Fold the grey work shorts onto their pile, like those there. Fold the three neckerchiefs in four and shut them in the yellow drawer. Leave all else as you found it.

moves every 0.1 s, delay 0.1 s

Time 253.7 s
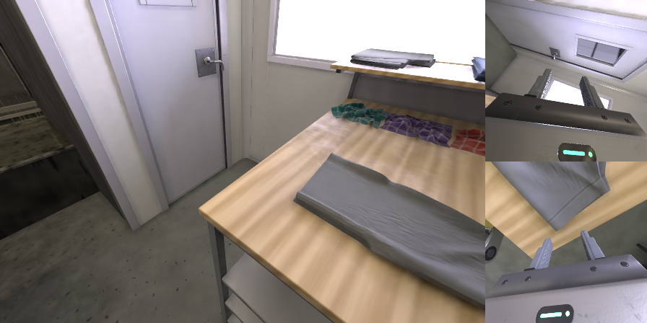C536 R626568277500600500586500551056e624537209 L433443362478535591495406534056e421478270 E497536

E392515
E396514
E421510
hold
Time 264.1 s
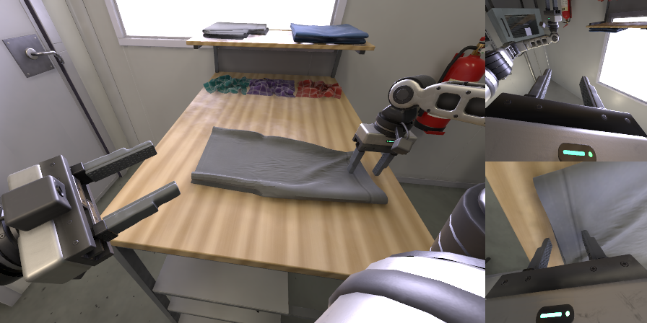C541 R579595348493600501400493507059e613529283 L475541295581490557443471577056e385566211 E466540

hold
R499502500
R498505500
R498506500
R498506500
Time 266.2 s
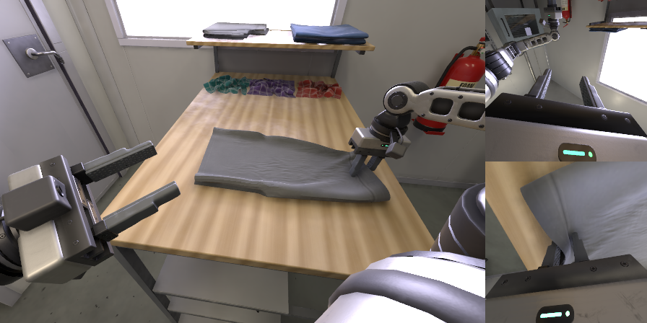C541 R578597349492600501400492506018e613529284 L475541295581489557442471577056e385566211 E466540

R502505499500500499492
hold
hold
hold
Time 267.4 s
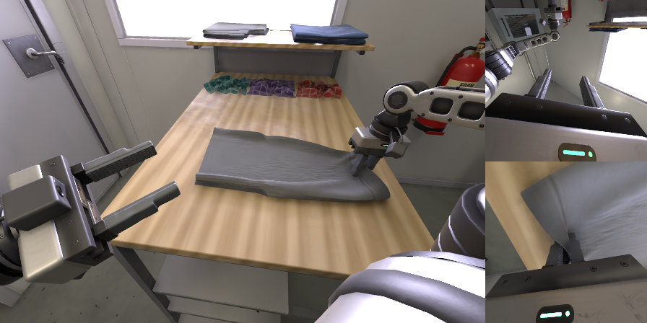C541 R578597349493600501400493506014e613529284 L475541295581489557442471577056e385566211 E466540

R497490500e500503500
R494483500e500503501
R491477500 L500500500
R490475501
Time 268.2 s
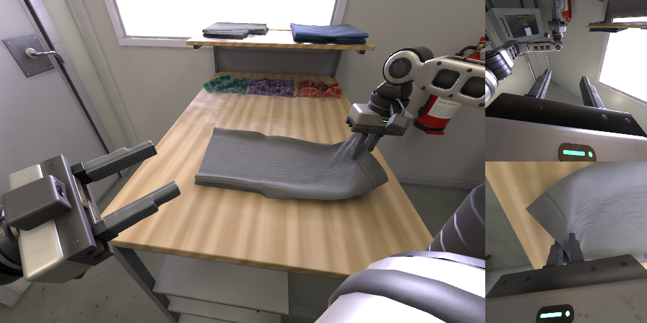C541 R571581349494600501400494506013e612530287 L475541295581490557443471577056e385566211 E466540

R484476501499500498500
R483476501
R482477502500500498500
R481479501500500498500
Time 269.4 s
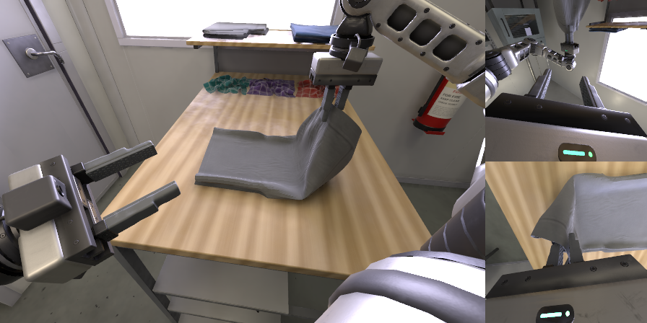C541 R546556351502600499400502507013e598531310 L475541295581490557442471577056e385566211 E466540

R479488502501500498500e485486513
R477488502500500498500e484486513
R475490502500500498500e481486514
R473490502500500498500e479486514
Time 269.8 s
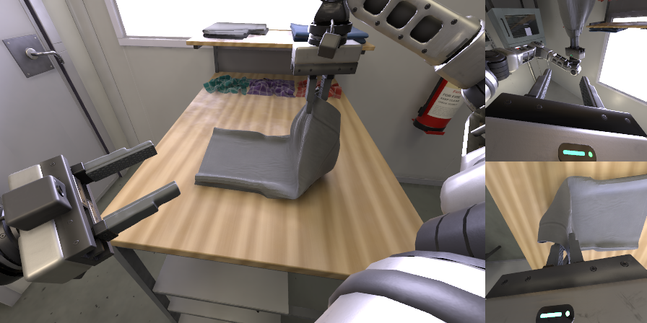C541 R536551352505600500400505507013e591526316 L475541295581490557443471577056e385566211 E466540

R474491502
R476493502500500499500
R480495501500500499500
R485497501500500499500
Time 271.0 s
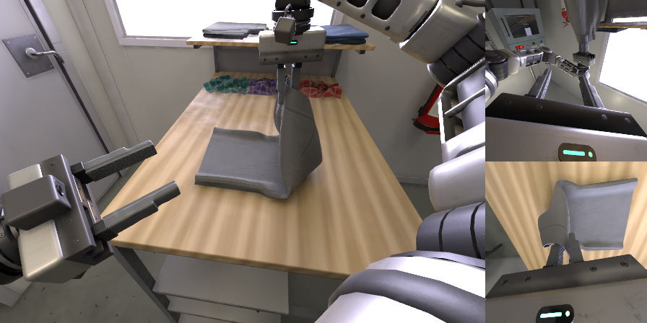C541 R523547353508600500401508507013e579518324 L475541295581490557443471577056e385566211 E466540

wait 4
R496500500500500499500
R490500500500500498500
R484501501500500497500e485489505
R480502502500500497500e482483504
R475503502500500497500e478481504
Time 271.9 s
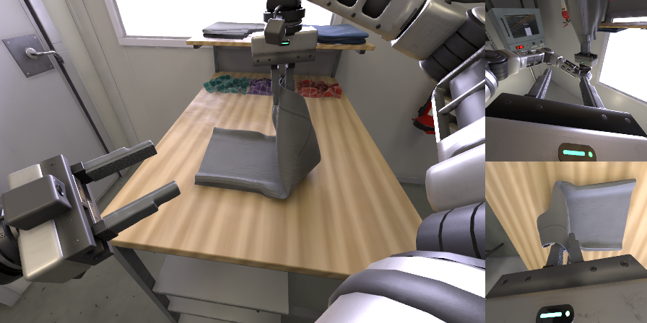C541 R519548353511599499401511507013e575516325 L475541295581490557443471577056e385566211 E466540

R473504503500501497500e473481505
R472505503500501496500e470486506
R473507502500500496500e471492506
R474509502500500496500
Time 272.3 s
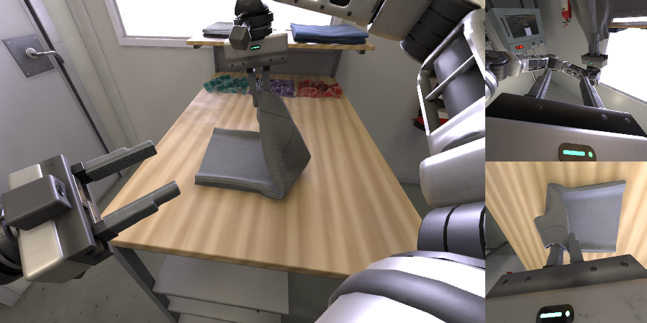C541 R508549355516599499402516508013e564508327 L475541295581490557442471577056e385566211 E466540

R475509502500501496500
R475509502500501496500
R476510502500500496500
R477511502500500496500
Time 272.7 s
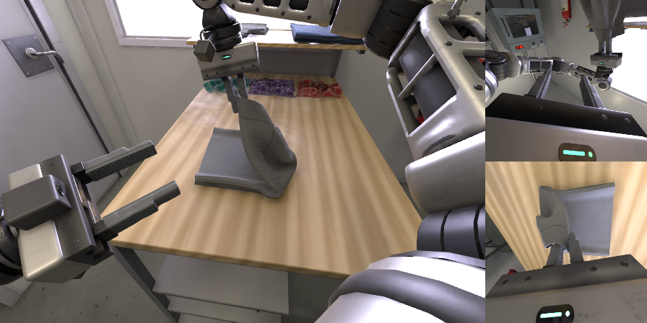C541 R497553355522597498403522509013e551508330 L475541295581490557442471577056e385566211 E466540

R478512502500500496500
R478515501500500496500
R478517501500500496500
R479519502500500496500
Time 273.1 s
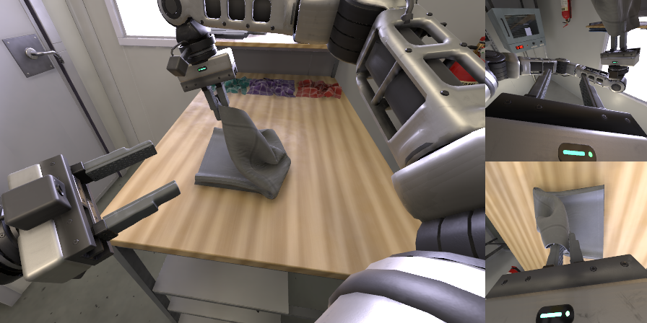C541 R487559356528596498405529508013e539509331 L475541295581490557442471577056e385566211 E466540

R479520502499500496500e470507497
R480521501499500496500
R481521501500500496500
R482522502500500495500
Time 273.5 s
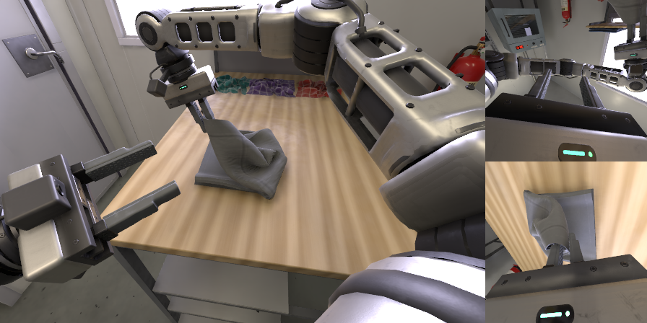C541 R478567357535594496407535508013e526513330 L475541295581490557442471577056e385566211 E466540

R483523502500499496500
R484523501500499496500
R485523501501500497500
R486523501501500497500
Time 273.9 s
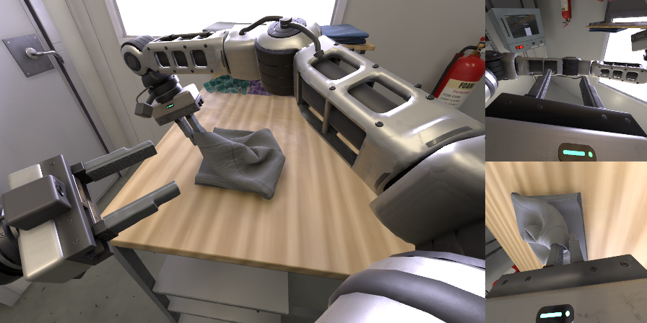C541 R471577358541591496409541507013e513520328 L475541295581490557442471577056e385566211 E466540

R487524501500500497500
R489523501500500497500
R491520501500500497500
R493515502
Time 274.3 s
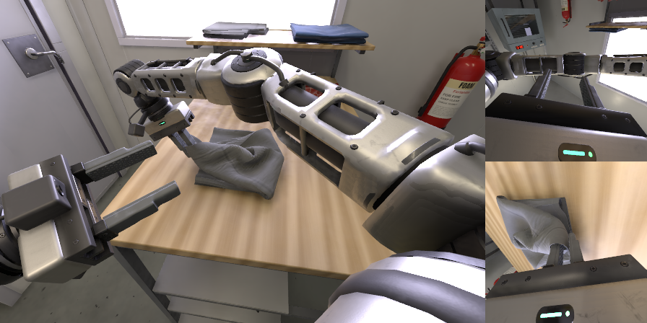C541 R466587358545589496411545508013e502529323 L475541295581490557442471577056e385566211 E466540

R495511501
R498506500
hold
hold
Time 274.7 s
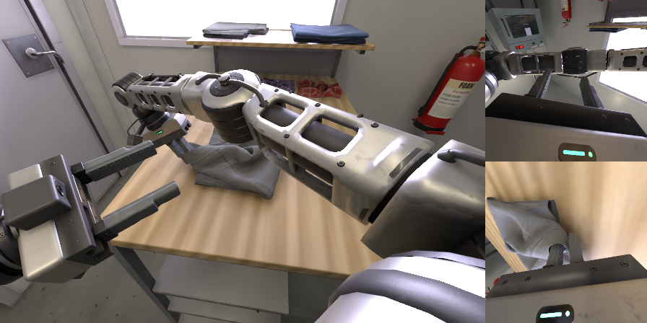C541 R464592358546588496412547508013e497534319 L475541295581490557443471577056e385566211 E466540

hold
hold
R496500501500500502510
R491499502500500505520
R485496502501500509500
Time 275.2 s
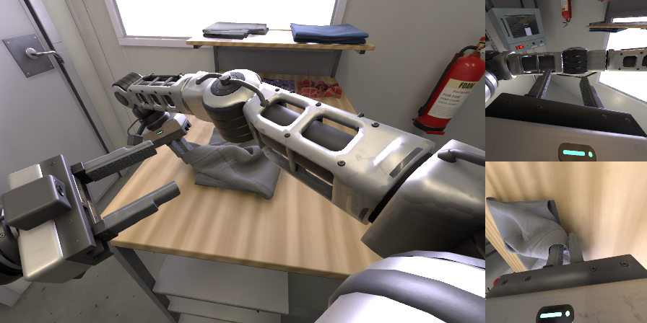C541 R463592358545589496411546508022e496534319 L475541295581490557443471577056e385566211 E466540

R482491502501500513503
R481483502501500516500
R483475502501500517500e523477515
R491467502501500515500e528471514
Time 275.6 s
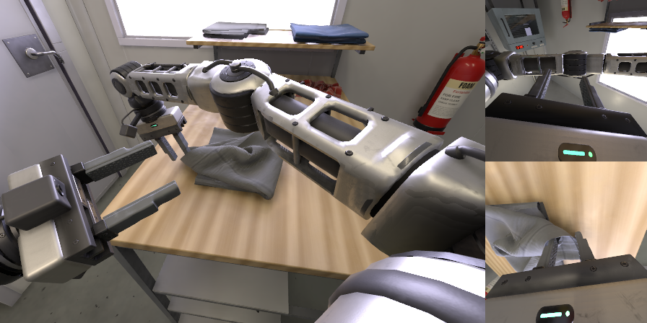C541 R456588359529596497405529508036e501530322 L475541295581490557443471577056e385566211 E466540

R500462501501500512505
R508461501501500511500
R512464501500500510500
R519469501500500507500
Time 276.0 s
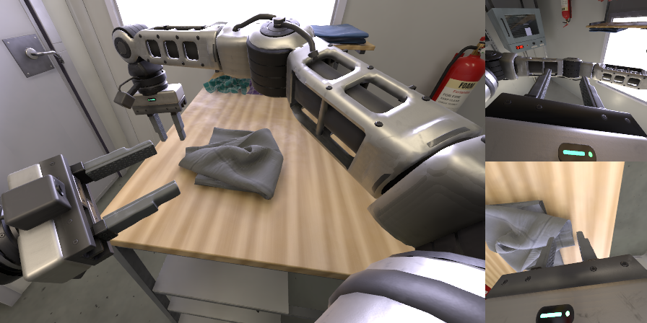C541 R455573360510599500401510508041e514518328 L475541295581490557443471577056e385566211 E466540

R524474501500500504500
R528480501500500503500
R529485500500500502500
R525490500500500501500
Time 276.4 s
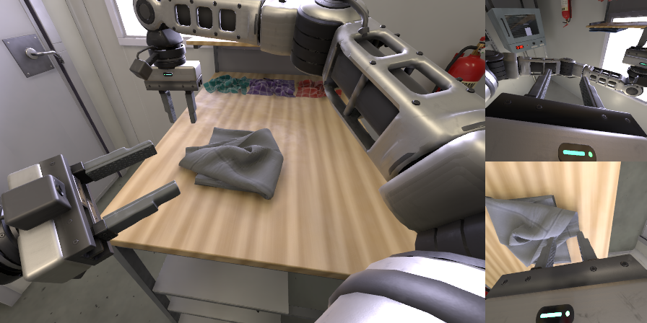C541 R465562360502600500400502508041e529512331 L475541295581490557443471577056e385566211 E466540

R518494500500500501500e520496501
R509497500e510496500
Re503497499
hold
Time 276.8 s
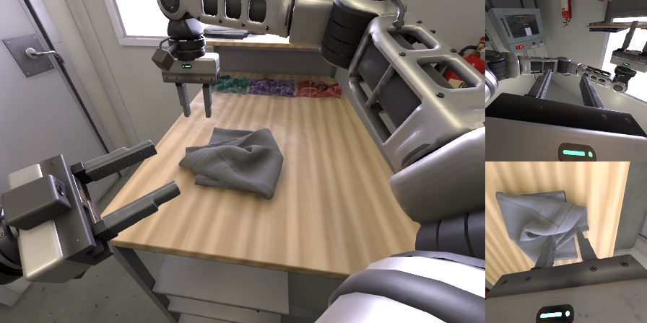C541 R472559360500600501400500509041e538511331 L475541295581490557443471577056e385566211 E466540

hold
R500500500500503500500
R500501501500506500503
R501501502500510500500
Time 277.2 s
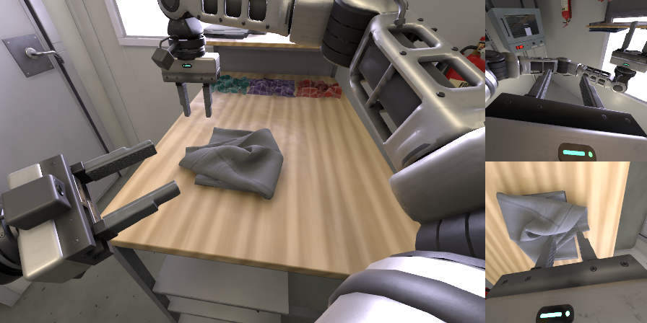C541 R472558360500600500401500511042e538510331 L475541295581490557443471577056e385566211 E466540

R501501502500513500500
R501502502500516500500
R501503502500518500504
R501504503500520500500
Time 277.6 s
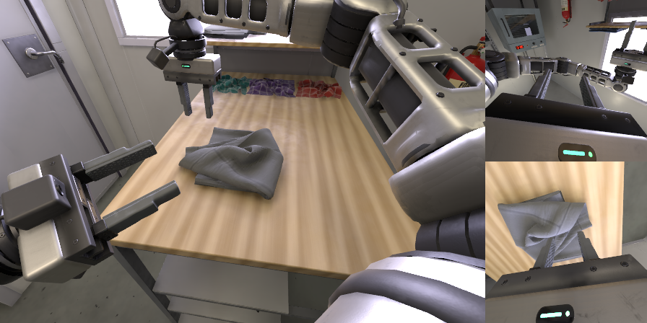C541 R473559361500600500404500528044e538511331 L475541295581490557443471577056e385566211 E466540

R502504503500520500500
R502505503500519500500e501499500
R502506502500519500505e501499500
R502507502500519500500e501500500
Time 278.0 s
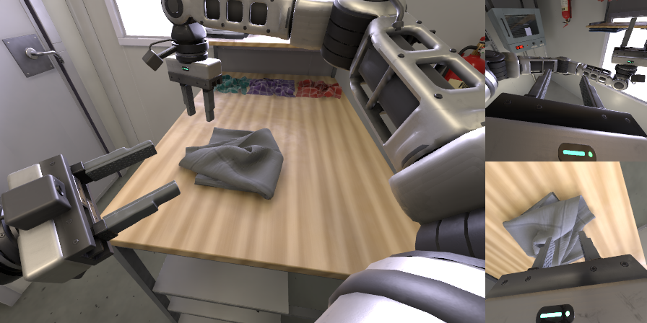C541 R474561362500600500416500554048e539511331 L475541295581490557443471577056e385566211 E466540

R502508502500519500500e501500500
R502508503500519500500
R502508503500519500505
R502510503500519500500
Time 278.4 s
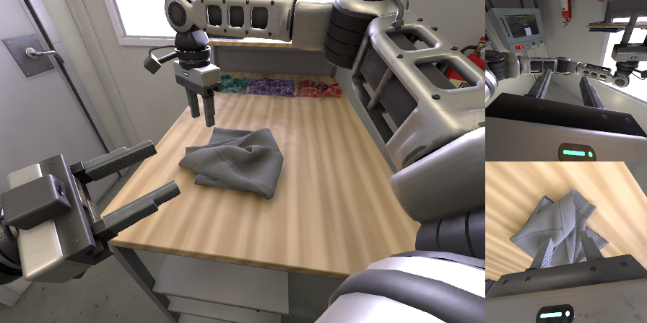C541 R474564363500600500435500576053e539511331 L475541295581490557443471577056e385566211 E466540

R502511502500519500500
R502512502500519500500
R502513503500520500503
R503515503500520501500
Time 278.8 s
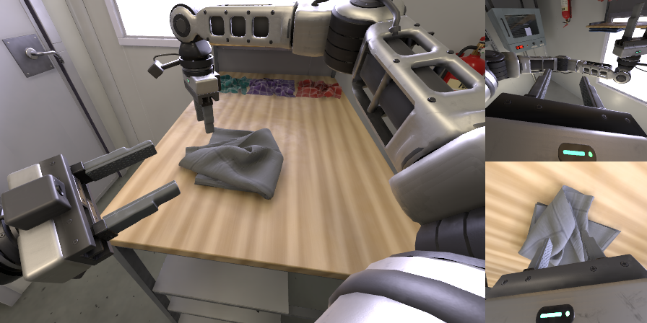C541 R475568364500600500459500591058e540513332 L475541295581490557443471577056e385566211 E466540

R503518503500519501500
R503522502500517500500e501504501
R502524502500515500500
R501520502500511500500
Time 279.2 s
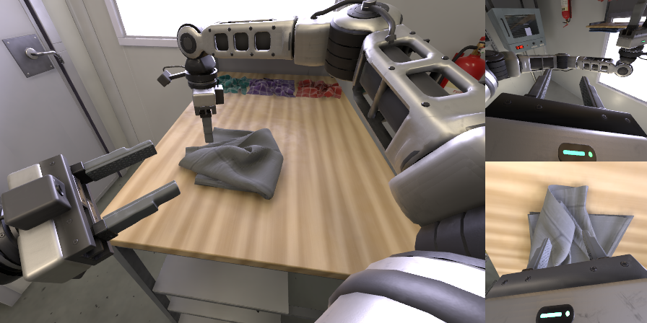C541 R476576365500600500486500599061e541515333 L475541295581490557443471577056e385566211 E466540

R502515501500507500500
R501507501500504500500
R500502500
hold
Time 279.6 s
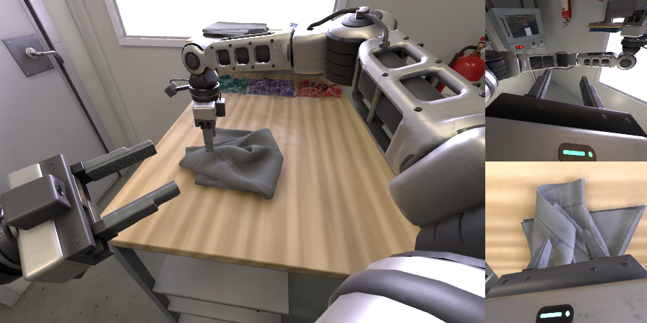C541 R477583366500600500498500600061e541518333 L475541295581490557443471577056e385566211 E466540

hold
R500506499
R500511498
R500515498
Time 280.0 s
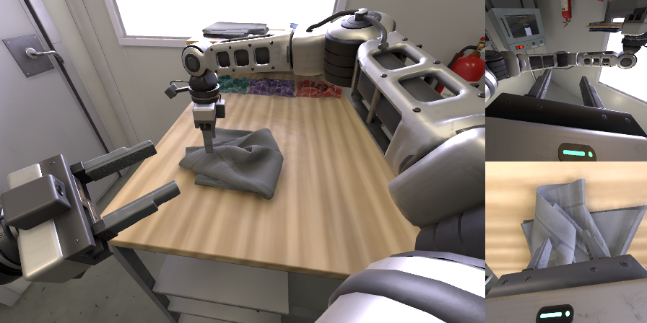C541 R477584366500600500498500600061e541518333 L475541295581490557443471577056e385566211 E466540

R500515499
R500515499
R500513498
R500508498
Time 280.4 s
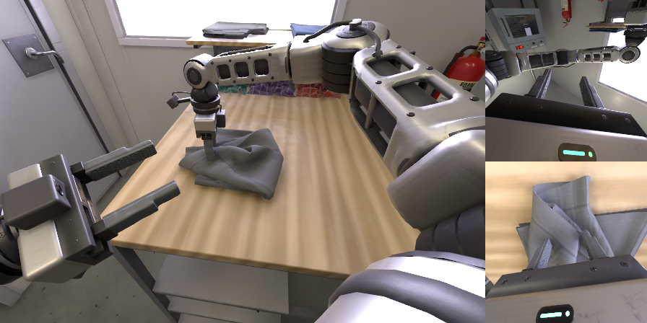C541 R477591365500600500498500600061e541521334 L475541295581490557443471577056e385566211 E466540

hold
hold
R500500500500500500488
hold
hold
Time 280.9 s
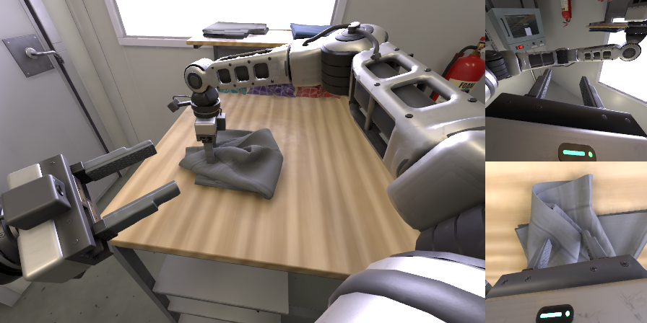C541 R477592364500600500498500600057e541522334 L475541295581490557443471577056e385566211 E466540

hold
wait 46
R500500500500500500490
R500500500500500500490
R500500500500500500496
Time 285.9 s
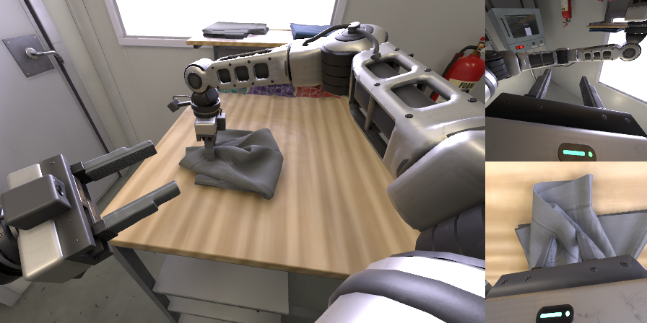C541 R477592364500600500498500600039e541522334 L475541295581490557443471577056e385566211 E466540

hold
hold
hold
R500500501500500500490
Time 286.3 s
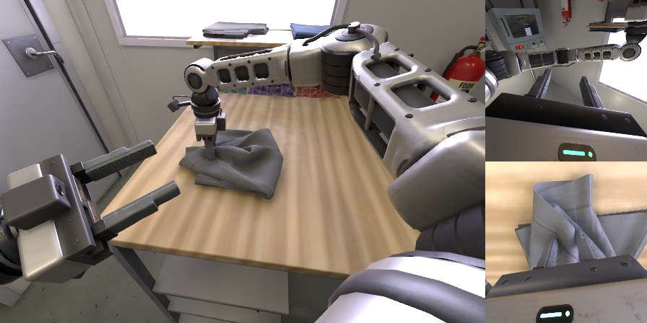C541 R477592364500600500498500600036e541522334 L475541295581490557443471577056e385566211 E466540

hold
R500500500500500500497
hold
R500500500500500500490
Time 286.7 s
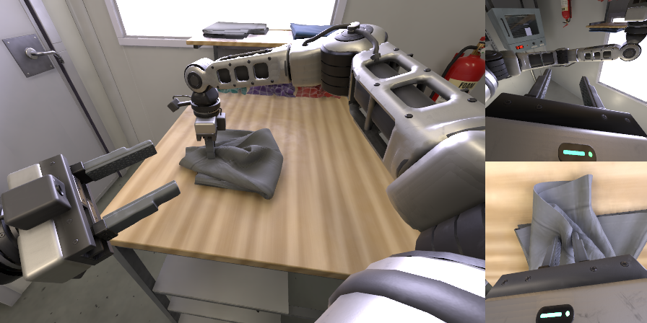C541 R477592365500600500498500600023e541522334 L475541295581490557443471577056e385566211 E466540

hold
R500500500500500500497
hold
R500500500500500500495
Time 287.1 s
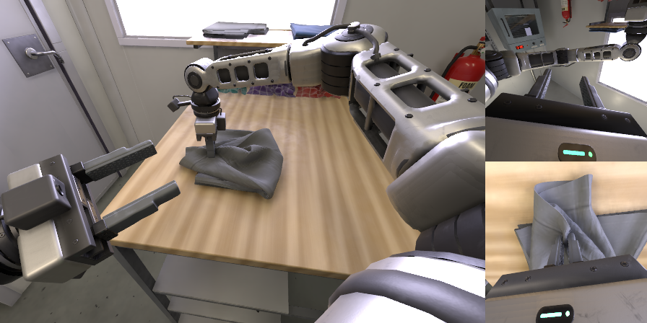C541 R477592365500600500498500600010e541522334 L475541295581490557443471577056e385566211 E466540

R500500500500500500495
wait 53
R499496500
R499491500
R499485500
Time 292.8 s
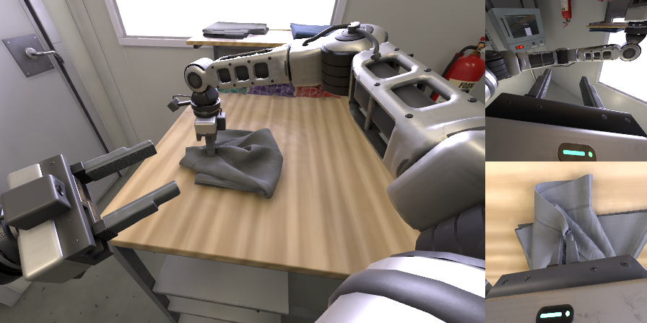C541 R477591365500600500498500600004e541522334 L475541295581490557443471577056e385566211 E466540

R499481499
R499477498e499487498
R499474497
R499473495
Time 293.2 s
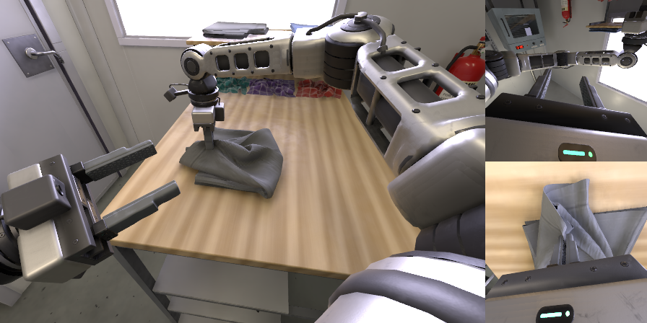C541 R476584364500600500498500600004e541518333 L475541295581490557443471577056e385566211 E466540

R499473494500501500500
R500473493
R500474491500501500500
R500474488500501500500
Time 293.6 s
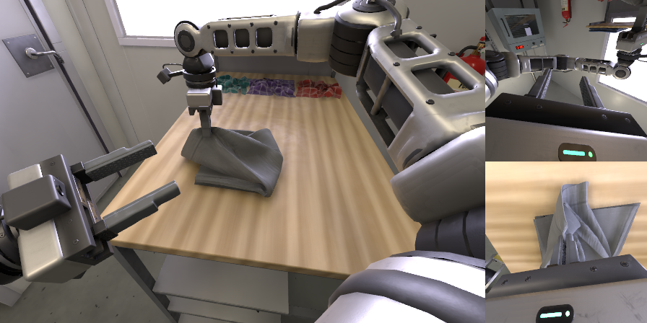C541 R476572362500600500499500600004e542513332 L475541295581490557443471577056e385566211 E466540

R501475486500501500500e503486496
R501478487e504486495
R501481488500501500500
R501486490
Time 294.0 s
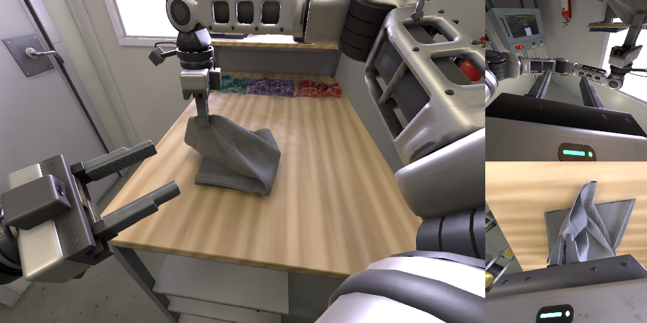C541 R476561356500600501500499600004e544508330 L475541295581490557443471577056e385566211 E466540

R501490493
R500495496
hold
R500500500499500500500
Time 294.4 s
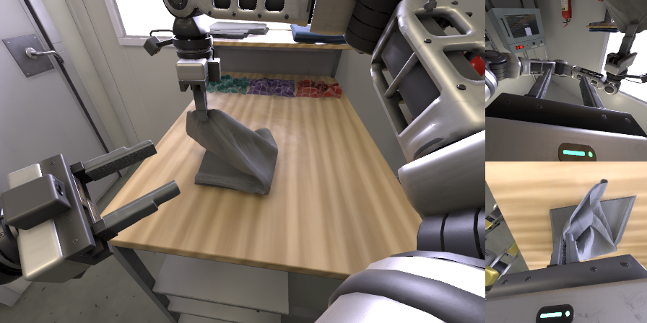C541 R477557353500600501501499600004e545505330 L475541295581490557443471577056e385566211 E466540

hold
hold
hold
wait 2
R498502498
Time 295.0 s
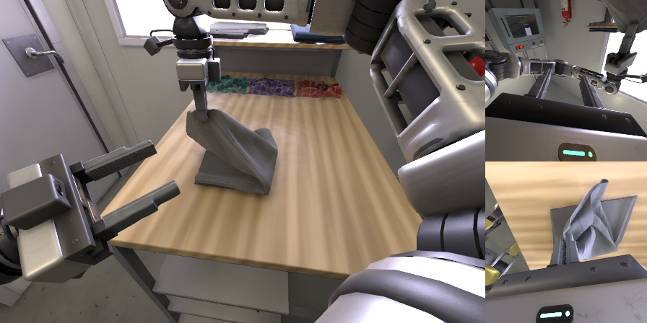C541 R477557353500600500501500600004e545506330 L475541295581490557443471577056e385566211 E466540

R495505495500501500500
R492508492
R490511490500501500500
R487514489500502500500
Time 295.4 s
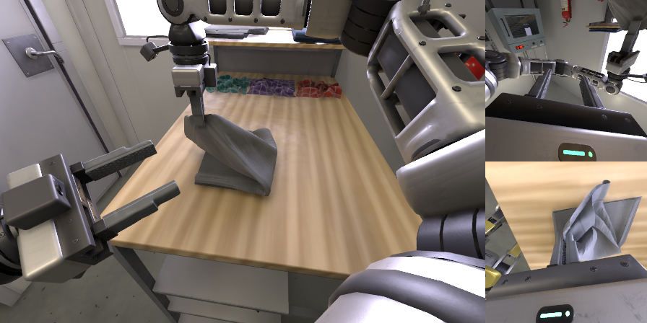C541 R474560351500600500502500600004e544506330 L475541295581490557443471577056e385566211 E466540

R486516488
R487518487500502500500
R488518488501502500500
R488518489501502500500e490502500
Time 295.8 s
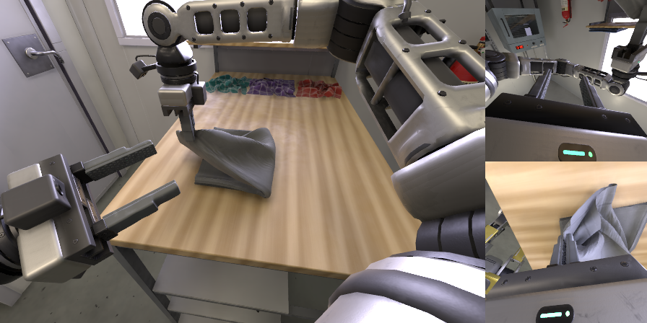C541 R469567346500600500505500600004e540508331 L475541295581490557443471577056e385566211 E466540

R488519489501502500500e489502500
R489520490502502500500e489503500
R489521491503502500500
R490522491503502500500
